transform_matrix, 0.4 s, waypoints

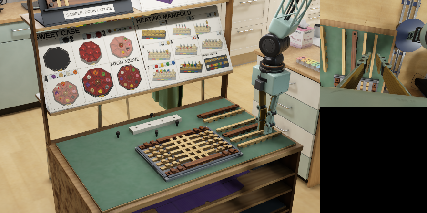R 536 195 76, 0 0 -100, -100 -1 0, 22. Base. Camera -620 1306 950, 78 -44 -45, -49 -87 0
matrix: 0.009 -1.000 0.001 0.536 -1.000 -0.009 0.004 0.195 -0.004 -0.001 -1.000 0.076; gripper: 0.022
base: 0.000 0.000 0.000

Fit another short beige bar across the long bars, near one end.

matrix: 0.001 -1.000 0.001 0.536 -1.000 -0.001 0.001 0.195 -0.001 -0.001 -1.000 0.046
